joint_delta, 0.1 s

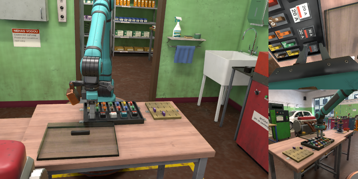R joints 37 6 118 1 56 79, 535 -352 42, 1 1 -100, 89 -45 0, 39. Camera 1367 -803 532, -72 60 -36, 62 78 7

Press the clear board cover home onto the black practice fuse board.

R502500473500527498500
